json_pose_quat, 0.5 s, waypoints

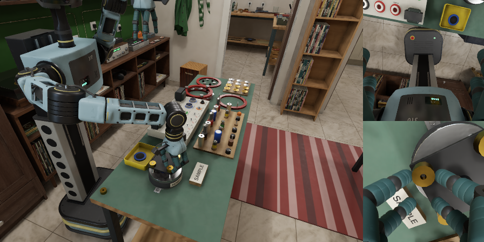R 582 -264 106, 0 0 -100, -81 59 0, 22, tips 18 -19 131, 19 20 131, -19 17 131, -19 -17 131. L 412 0 510, 0 0 -100, 0 -100 0, 112, tips 19 66 131, 19 -66 131, -19 -66 131, -19 66 131. Base. Camera 702 -811 680, -14 82 -56, 98 19 3
{"right": {"position": [0.582, -0.264, 0.106], "rotation": [0.001, -0.455, 0.890, -0.001], "gripper": 0.022, "thumb": [0.018, -0.019, 0.131], "index": [0.019, 0.020, 0.131], "middle": [-0.019, 0.017, 0.131], "ring": [-0.019, -0.017, 0.131]}, "left": {"position": [0.412, 0.000, 0.510], "rotation": [0.001, -1.000, 0.000, 0.000], "gripper": 0.112, "thumb": [0.019, 0.066, 0.131], "index": [0.019, -0.066, 0.131], "middle": [-0.019, -0.066, 0.131], "ring": [-0.019, 0.066, 0.131]}, "base": [0.000, 0.000, 0.000]}

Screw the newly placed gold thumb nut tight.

{"right": {"position": [0.581, -0.263, 0.106], "rotation": [0.000, -0.493, 0.870, -0.001], "gripper": 0.002, "thumb": [0.018, 0.001, 0.123], "index": [0.019, -0.009, 0.118], "middle": [-0.019, -0.010, 0.118], "ring": [-0.019, 0.010, 0.118]}}
